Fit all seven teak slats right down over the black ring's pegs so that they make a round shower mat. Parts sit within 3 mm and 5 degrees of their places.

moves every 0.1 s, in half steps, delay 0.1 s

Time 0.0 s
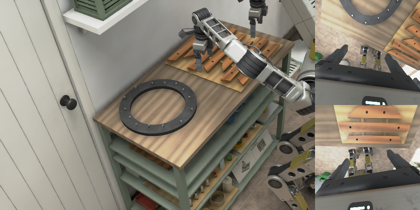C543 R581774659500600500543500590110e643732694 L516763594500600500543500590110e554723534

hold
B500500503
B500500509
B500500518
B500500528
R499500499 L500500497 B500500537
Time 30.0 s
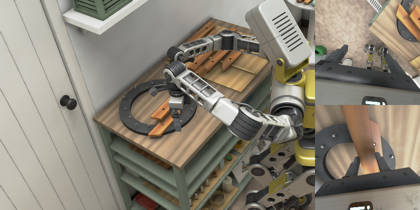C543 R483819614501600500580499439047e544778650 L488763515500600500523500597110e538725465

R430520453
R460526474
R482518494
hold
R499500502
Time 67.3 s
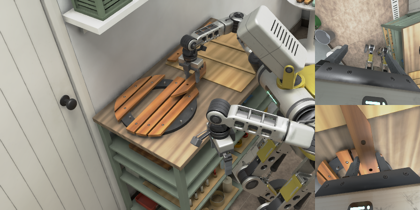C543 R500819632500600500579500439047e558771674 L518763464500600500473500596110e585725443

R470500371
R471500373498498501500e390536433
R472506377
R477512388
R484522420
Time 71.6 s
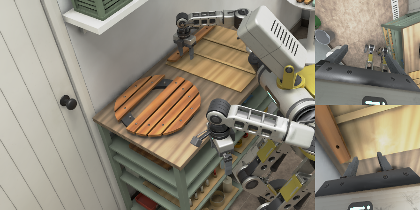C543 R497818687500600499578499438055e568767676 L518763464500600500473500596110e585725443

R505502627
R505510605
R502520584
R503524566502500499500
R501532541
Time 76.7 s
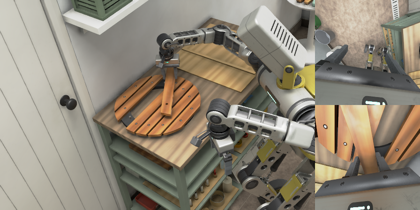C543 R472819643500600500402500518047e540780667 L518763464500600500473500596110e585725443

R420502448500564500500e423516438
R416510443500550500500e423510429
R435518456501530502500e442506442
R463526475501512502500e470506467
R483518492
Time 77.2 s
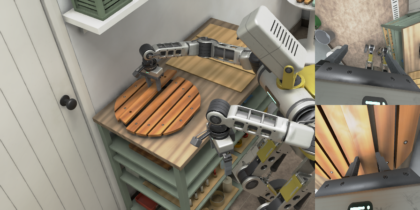C543 R453822630501600501420500560047e520784651 L518763463500600500473500596110e585725443

R495508498
hold
hold
R502500504498500501500
R502502505496498500500
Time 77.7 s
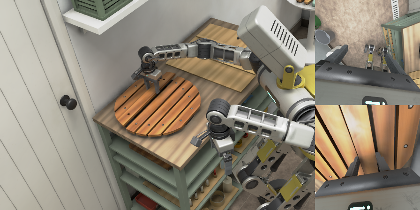C543 R452824629500600501420499560047e519785649 L518763464500600500473500596110e585725443

R502504504
R501506502
R500510500
R502512499
R502510499
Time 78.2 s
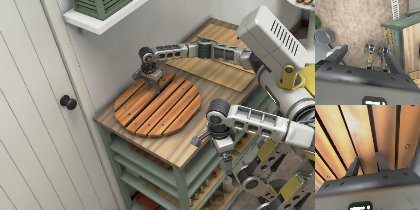C543 R452826630500600499420501560047e520785650 L518763464500600500473500596110e585725443

R500508500500500500510
R500506500502500499508
hold
hold
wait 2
R500480500
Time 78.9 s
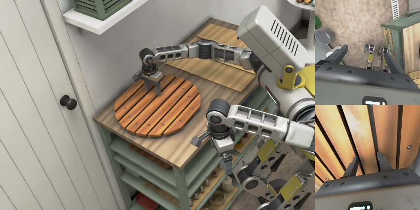C543 R452827630500600499420500560055e520786650 L518763464500600500473500596110e585725443

R503460501
R518442505
R537432510500500500540
R562428517500500500540
R584432522500500500540e555470557
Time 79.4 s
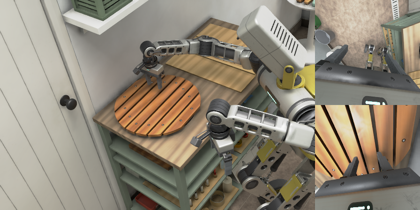C543 R456816631499600499420500560067e522782652 L518763464500600500473500596110e585725443

R604440529500500500515e577468567
R614448531499500498500
R599460527
R579470520
R568474516
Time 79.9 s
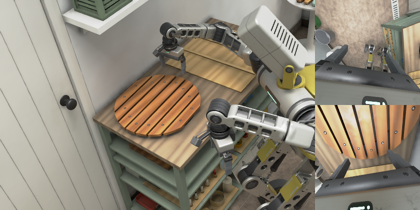C543 R482800638499600500420499560110e541776668 L518763464500600500473500596110e585725443

R552480514
R530488509
R515494504
R509498500
R504500500
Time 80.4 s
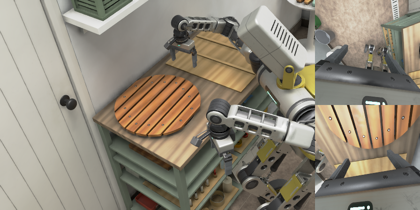C543 R494796641500600499420500560110e551773672 L518763464500600500473500596110e585725443

R503500501
hold
hold
hold
hold
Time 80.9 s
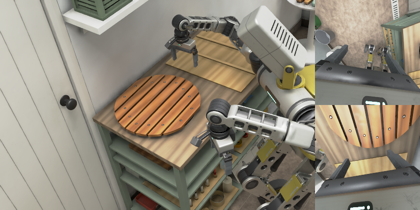C543 R494796641500600499420500560110e551773672 L518763464500600500473500596110e585725443

hold
hold
hold
hold
hold
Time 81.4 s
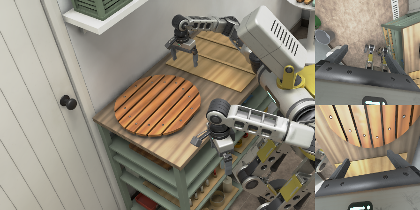C543 R494796641500600499420500560110e551773672 L518763464500600500473500596110e585725443

done
